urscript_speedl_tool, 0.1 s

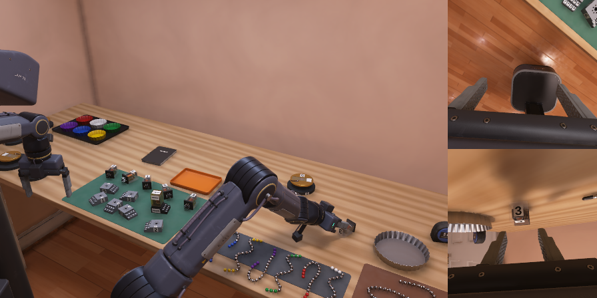R 365 780 998, 72 52 45, -53 1 85, 49. L -533 652 974, 0 100 0, 100 0 -2, 110. Base. Camera 845, 0 46 89, 100 0 0

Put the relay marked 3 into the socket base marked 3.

speedl(in_tool([0.012, 0.004, 0.008, -0.15, -0.08, -0.04]), a=5) # right
rq_move(142) # right
speedl(in_tool([0.000, 0.000, 0.000, 0.00, 0.00, 0.00]), a=5) # left
rq_move(0) # left
set_base([0.000, 0.000, 0.00])
